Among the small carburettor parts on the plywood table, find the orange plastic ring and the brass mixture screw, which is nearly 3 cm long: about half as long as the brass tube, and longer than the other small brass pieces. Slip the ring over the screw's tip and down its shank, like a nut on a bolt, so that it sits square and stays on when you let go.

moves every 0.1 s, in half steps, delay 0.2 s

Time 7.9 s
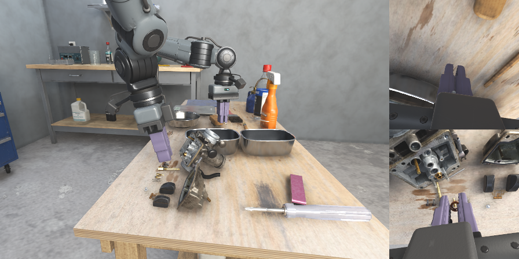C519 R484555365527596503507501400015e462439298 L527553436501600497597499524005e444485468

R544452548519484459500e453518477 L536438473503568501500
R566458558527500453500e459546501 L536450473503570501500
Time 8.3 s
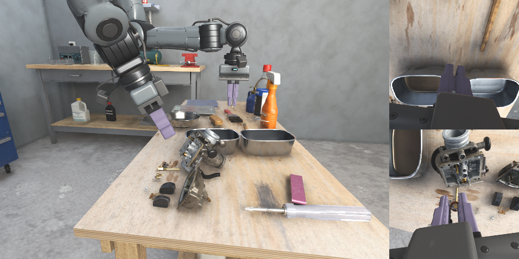C519 R490543374550584520526507404015e452443293 L534537430500600500597500474005e454483468

R585458567534516448500e508572567 L533472472493568508500
R584458565533516446500e509578579 L531474471488566512500
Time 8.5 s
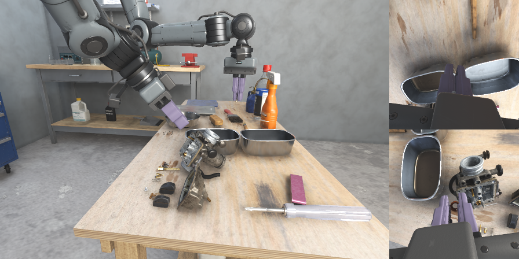C519 R499539381566571526523514404015e452450298 L538534427499600499586500449005e458481465

R581456564533516446500e508578591 L525478473484562518500
R578456566534516448500e501574600 L519486478486556522500
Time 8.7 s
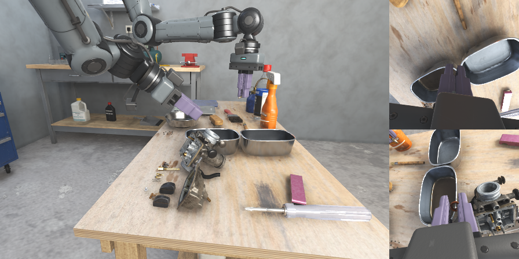C519 R510533390582548530521523405015e453458306 L543530423493600495566501425005e463478460

R574458568533514450500e481574605 L515488480487546521500
R569466566528512459500e469570602 L510492487490532517500
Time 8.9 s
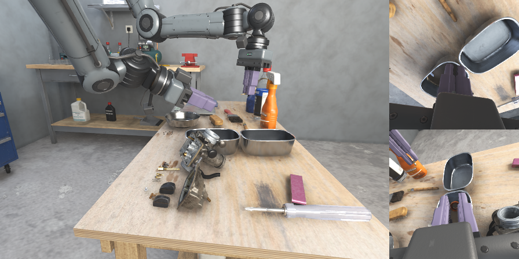C519 R517529395590533530520529407015e454465317 L544528421486599492552501414005e469473455

R557478558522510470500e478552598 L504498494494518511500
R546488549513506481500 L500500496496508506500
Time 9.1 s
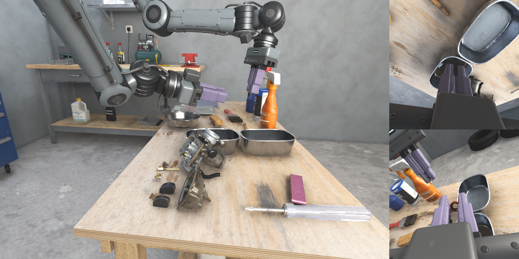C519 R525525402595513528522536409015e450473328 L546527419477597491537500407005e474468453

R537496543507502490500
R525500531503500497500
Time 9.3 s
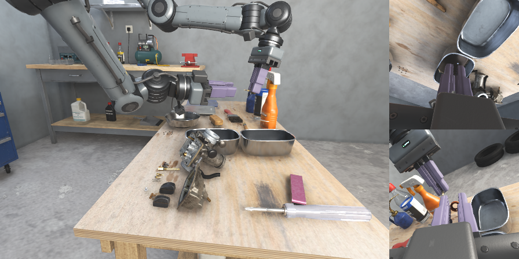C519 R531523408597502525522540411015e450477337 L546527418473596491532500405005e476467452

R513504518
R506502508
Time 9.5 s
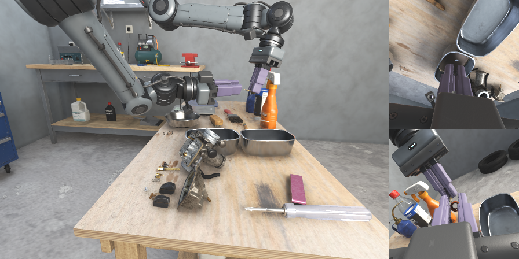C519 R535522412597498524523541412015e450477342 L546527418472596490532499405005e476467452

hold
hold
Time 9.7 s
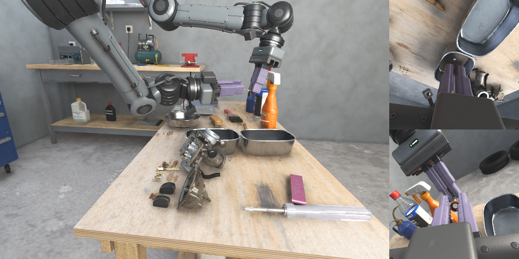C519 R536523414597498525523541412015e451478343 L546527418472596490532499405005e476467452

hold
R504502498500498500500
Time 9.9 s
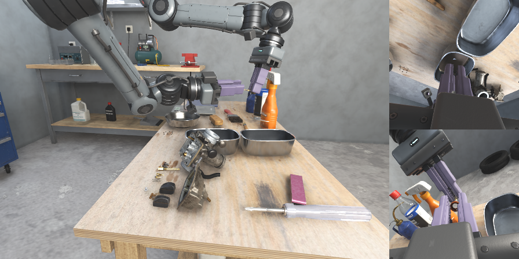C519 R536523414597498525523541412015e451478343 L546527418473596490532499405005e476467452

R509502500502496499500
R512500501
R511500504
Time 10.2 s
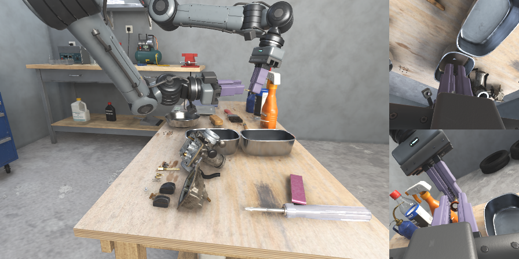C519 R536523414597498526524541412015e451477343 L546527418473596490532499405005e476467452

R509502505
R508502503
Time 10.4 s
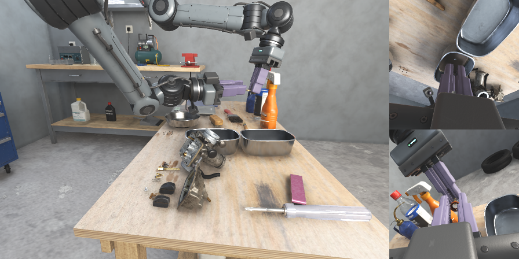C519 R538523414596498526525542413015e451477343 L546527418473596490532499405005e476467452

R510502502
R511502504
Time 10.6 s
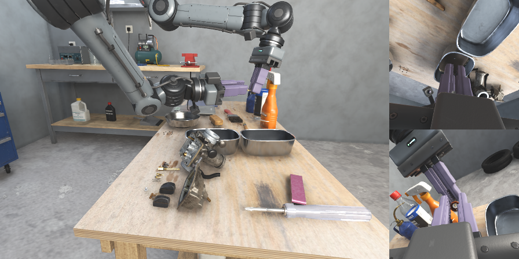C519 R539523414596498526525542413015e452477344 L546527418473596490532500405005e476467452

L500500500
L497500499501502502500
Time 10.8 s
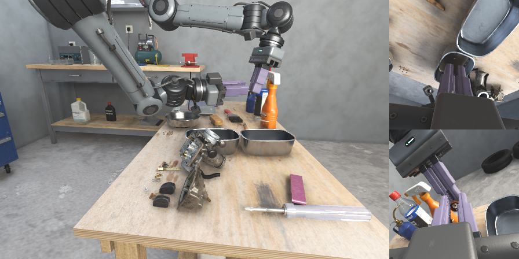C519 R540523415596498526525542413015e452477345 L546527418473596490532499405005e476467452

hold
hold
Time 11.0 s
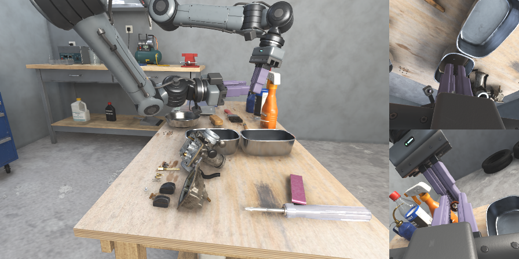C519 R540523415596498526525542413015e452477345 L547527418473596491532500405005e476467452

R497498499
R492498497
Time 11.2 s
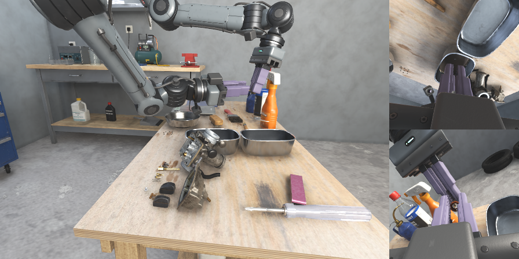C519 R540523415596498526525542413015e452477345 L547527418473596491531500405005e476466452

R492498497
hold
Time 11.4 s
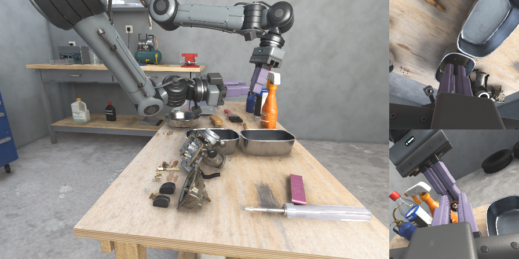C519 R539523415596498526525542413015e452477344 L546527418472596491531500405005e476466452

R503502501
R508502503
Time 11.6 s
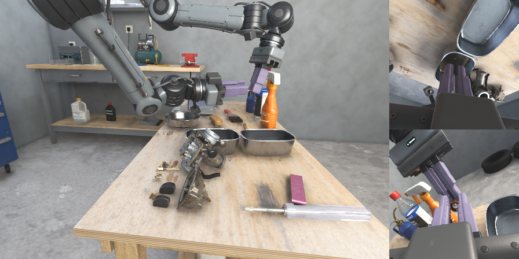C519 R539523414596498526525542413015e451477344 L546527418472596491531500405005e476466452

R508502503
R506500504
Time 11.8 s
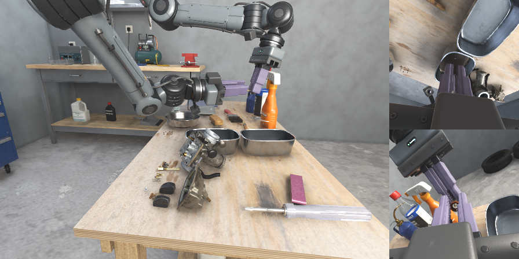C519 R539523414596498526525542412015e452477345 L546527418472596491531500405005e476466452

hold
R502500499
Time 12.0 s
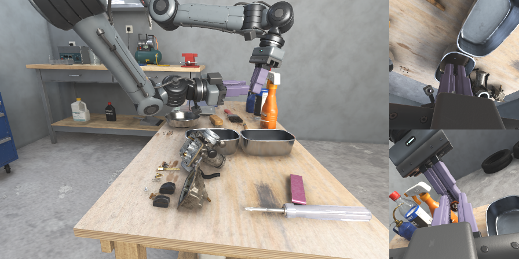C519 R540523415596498526525542413015e452477345 L546527418472596491531500405005e476466452

hold
hold
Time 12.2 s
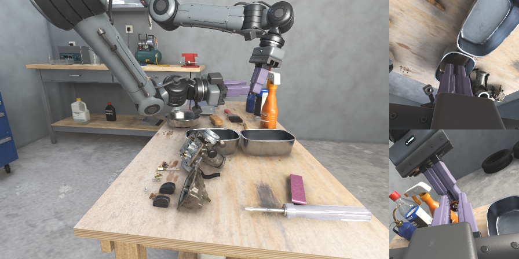C519 R540523415596498526525542413015e452477345 L546527418472596491531500405005e476466452

R505502502502504495500
R508506503504506489500
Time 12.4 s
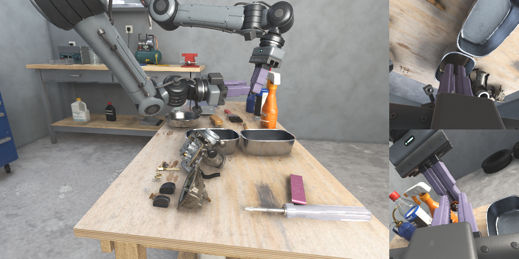C519 R540523415596498526525542413015e452477345 L546527418472596491531500405005e476466452

R507506506503506488500
R506504504501506488500
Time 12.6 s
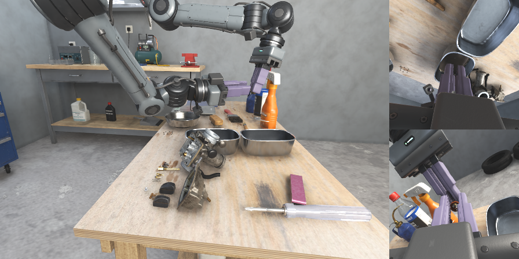C519 R541524415597495525524542412015e451479350 L546527418472596491531500405005e476466452

R506504504502504490500
R506504504502504495500
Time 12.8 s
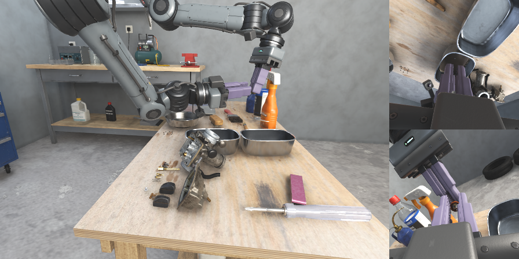C519 R542524416597490523525542413015e449480357 L546527418472596491531500405005e476466452

R506500499
R506496495500500500500
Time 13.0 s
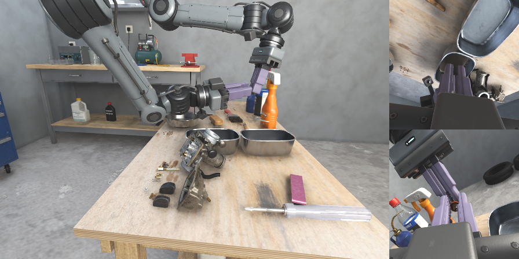C519 R542524416597486521525541413015e448480362 L546527418472596491531500405005e476467452

R508494490
R507492492
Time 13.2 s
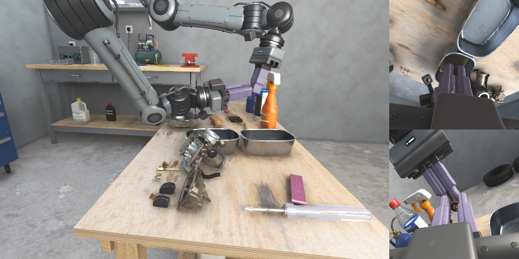C519 R543524416597486520525542413015e448480361 L547527418473596491531500405005e476466452

R504492500
R504492505
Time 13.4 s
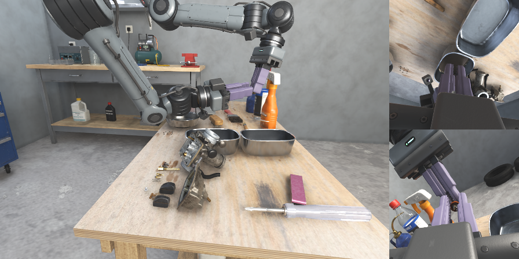C519 R543524416597486521525542413015e449480360 L547527418473596490531499405005e477466452

R503494503499500503500
R504496500497498508500e518492468
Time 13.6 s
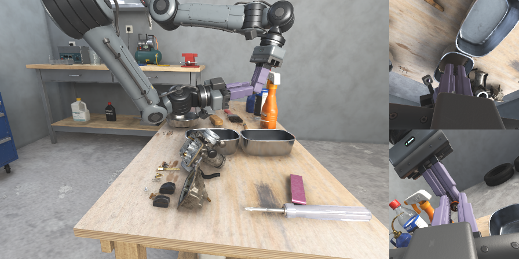C519 R543523416597486521525541412015e449480360 L547527418473596491531500405005e477466452

R505498496494496505500
R505498496490494502500
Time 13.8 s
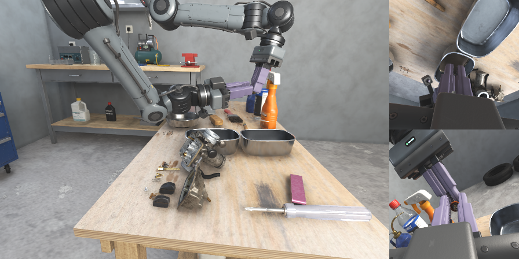C519 R543523416597488521524542412015e450479356 L547527418473596491531500405005e477466452

R504498498489496500500
R504498498488498497500
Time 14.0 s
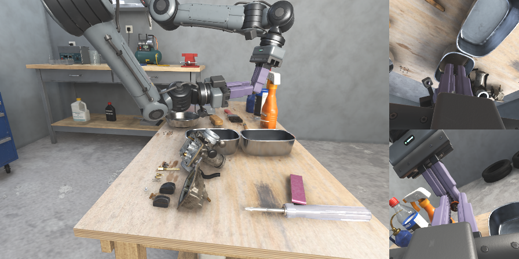C519 R543523416597491524525539412015e452478353 L547527418473596491531500405005e477466452

R503498501489498494500
R503496501489498496500
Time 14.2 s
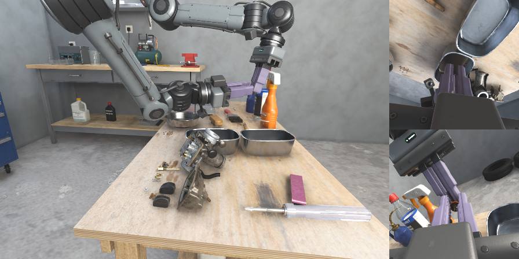C519 R543523416596492525527536410015e452478352 L547527418473596490531500405005e477466452

R503496501489498496500
R504498498489498496500
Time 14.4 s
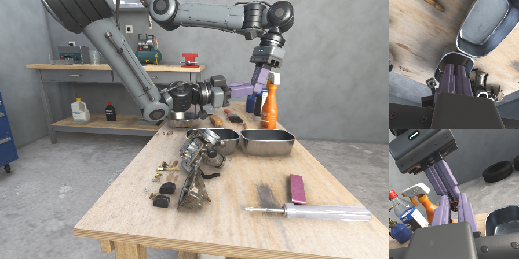C519 R543523416596491527528531409015e453478352 L547527418473596491531500405005e477466452

R504498500489500496500
R502498499489500496500
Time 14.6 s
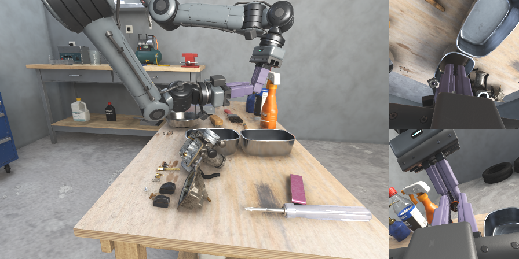C519 R543523416595491528530526408015e453478351 L547527418473596491531500405005e477466452

R502496499489498496500
R502498499489498496500
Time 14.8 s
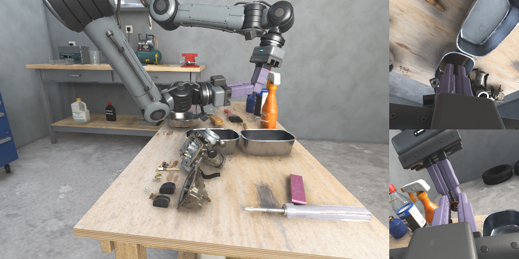C519 R543523416595491528530523407015e453477351 L547527418473596491531500405005e477466452

R504498498494498501500
R503500501499498507500
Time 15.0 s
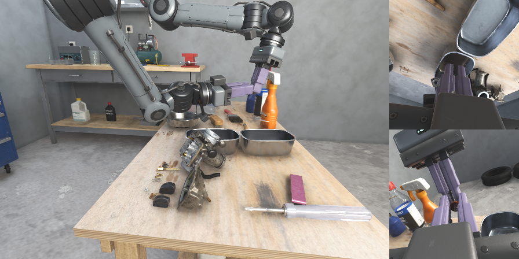C519 R543523416595491530531518407015e454477351 L547527418473596490531499405005e476466452

R504500498501500508500
R504502500501500508500
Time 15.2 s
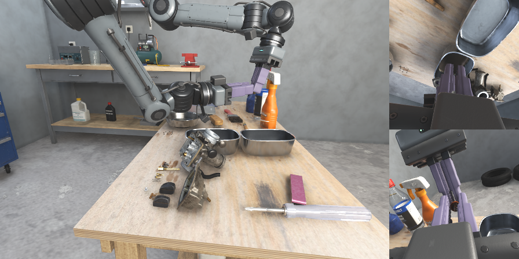C519 R543523417595494531531518407015e455476348 L547527418472596491532500405005e476466452

R507504501
R510504502
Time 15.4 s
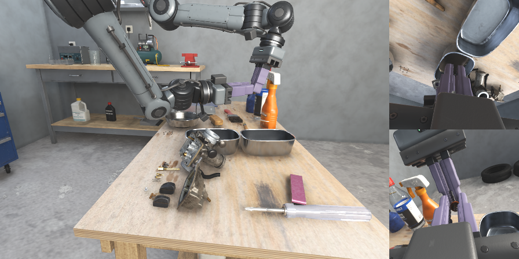C519 R543524417595496531531520407015e455476347 L547527418473596491531500405005e477466452

R510502502
hold
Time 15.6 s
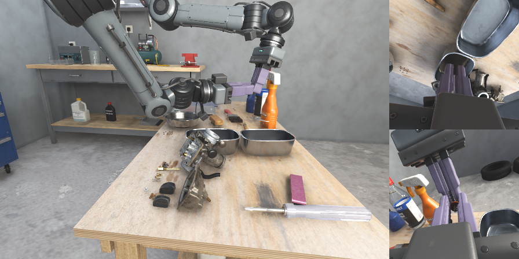C519 R544524417595496531531520407015e455476347 L547527418473596491532500405005e477466452

hold
R501500497503500501500
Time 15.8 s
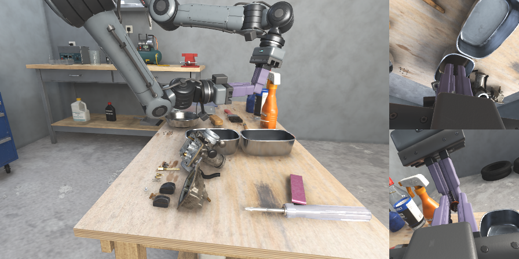C519 R544524417595496531531520407015e455476347 L547527419474596491532500405005e477466453

R497500497503502501512
R498500496
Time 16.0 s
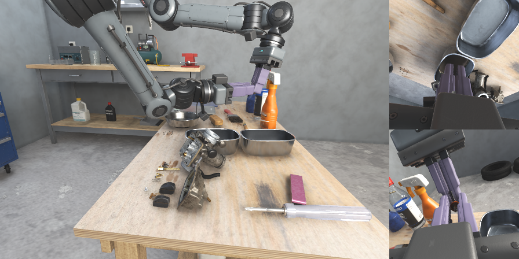C519 R544524417595496531531521407015e455476347 L547527418473596491532500405005e476466452

R499500498501500502500
hold
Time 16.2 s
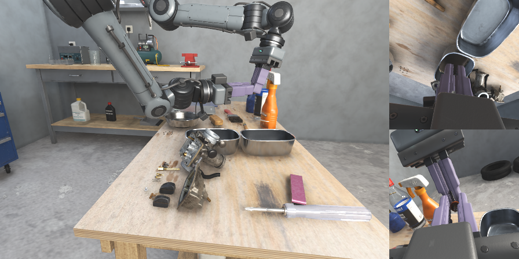C519 R543524417595496530530521407015e455476347 L546527418473596491531500405005e476466452

hold
hold
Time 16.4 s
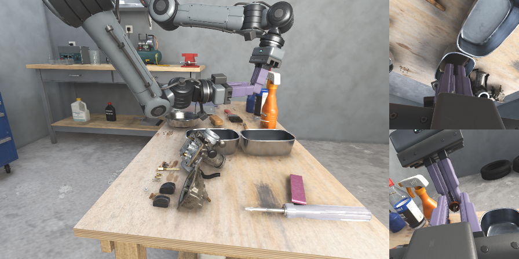C519 R543524416595497530530522407027e455476346 L546527418472596491531500405005e476466452

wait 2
R493498499e505498496
R484496494e501498488
